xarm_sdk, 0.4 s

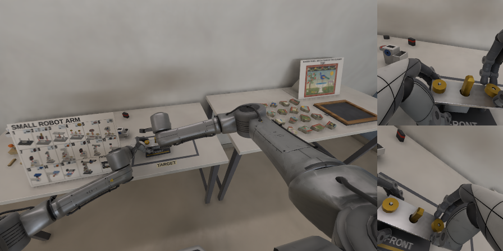R 685 10 76, 0 -1 -100, 99 -12 0, 30, tips 15 27 134, 25 73 135, 7 73 135, -11 44 64. L 681 100 30, 27 -62 -73, -94 -34 -5, 55, tips 13 -18 133, 25 -90 135, 8 -89 135, -11 -44 69. Base. Camera 136 -17 637, 74 -15 -66, -20 -98 0
right.set_servo_cartesian([684.8, 9.6, 76.2, 179.7, 0.7, 83.0])
right.set_gripper_position(243)
right.move_thumb(14.7, 27.4, 134.2)
right.move_index(25.5, 73.3, 135.4)
right.move_middle(6.7, 73.2, 134.9)
right.move_ring(-10.7, 43.6, 64.2)
left.set_servo_cartesian([681.3, 100.2, 30.1, -176.2, -42.6, -72.5])
left.set_gripper_position(453)
left.move_thumb(13.3, -17.9, 133.2)
left.move_index(25.4, -90.1, 135.4)
left.move_middle(7.5, -88.6, 134.5)
left.move_ring(-10.5, -43.8, 69.3)
base.move(0.0, 0.0, 0.0)

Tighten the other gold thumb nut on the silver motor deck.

right.set_servo_cartesian([684.7, 8.5, 75.4, 180.2, 0.0, 133.5])
right.set_gripper_position(154)
right.move_thumb(15.7, 34.2, 134.5)
right.move_index(25.5, 67.8, 135.6)
right.move_middle(6.7, 69.9, 134.9)
right.move_ring(-10.7, 43.4, 71.6)
left.set_servo_cartesian([681.0, 100.3, 21.5, -176.0, -42.1, -72.7])
left.set_gripper_position(507)
left.move_thumb(12.4, -12.4, 134.3)
left.move_index(25.4, -90.3, 135.4)
left.move_middle(7.2, -90.6, 135.1)
left.move_ring(-10.5, -43.8, 69.4)
